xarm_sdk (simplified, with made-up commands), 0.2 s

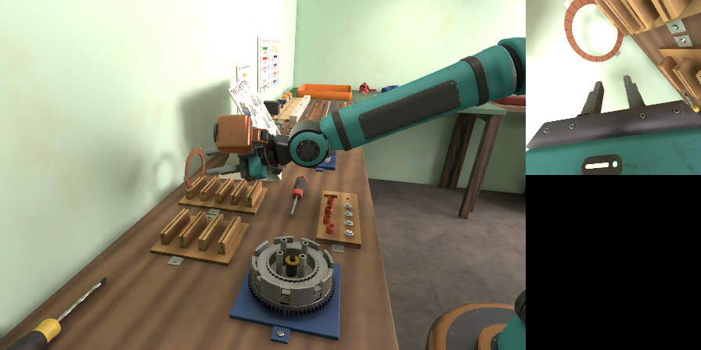R 876 162 118, 95 20 -26, -32 53 -79, 36. Camera 532 744 371, 32 -86 -39, -93 -36 1
arm.set_servo_cartesian([875.9, 162.2, 118.5, -108.2, 34.1, -88.7])
arm.set_gripper_position(281)

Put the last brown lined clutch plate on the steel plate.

arm.set_servo_cartesian([896.9, 138.5, 119.4, -97.6, 15.8, -82.1])
